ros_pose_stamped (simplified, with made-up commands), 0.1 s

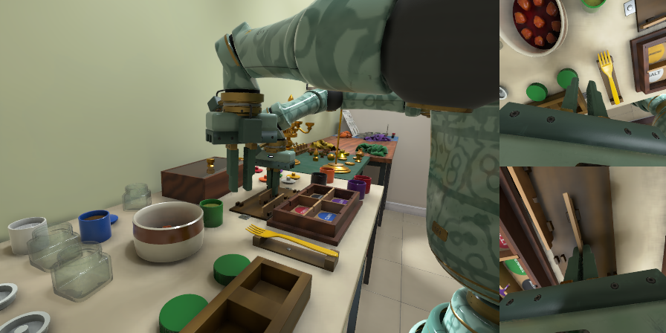R 533 -142 28, 0 0 -100, 94 -33 0, 4. L 560 161 135, 0 0 -100, -82 -58 0, 15. Base. Camera 464 578 265, 19 -96 -22, -98 -20 3
right_pose: {position: {x: 0.5325, y: -0.1422, z: 0.0276}, orientation: {x: 0.817, y: 0.577, z: -0.002, w: 0.000}}
right_gripper: {position: 0.0037}
left_pose: {position: {x: 0.5603, y: 0.1605, z: 0.1348}, orientation: {x: -0.888, y: 0.460, z: -0.001, w: 0.001}}
left_gripper: {position: 0.0153}
base: {forward: 0.0000, left: 0.0000, turn_left: 0.000}

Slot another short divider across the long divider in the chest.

right_pose: {position: {x: 0.5321, y: -0.1419, z: 0.0490}, orientation: {x: 0.808, y: 0.589, z: -0.002, w: 0.000}}
right_gripper: {position: 0.0000}
base: {forward: 0.0001, left: 0.0000, turn_left: 0.000}
